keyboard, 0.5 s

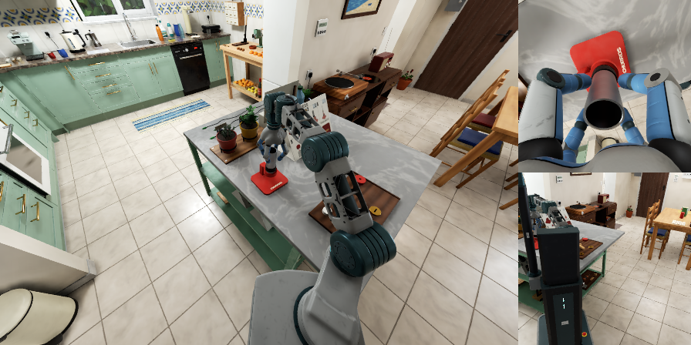R 61 558 628, 0 100 0, -45 0 -90, 59, tips 0 -39 157, 40 0 158, 0 39 157, -40 0 157. Base. Camera 754, 0 74 68, 100 0 0

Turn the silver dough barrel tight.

> q1 x6 thumb 0 5 0 index -6 0 1 middle 0 -4 0 ring 5 0 0
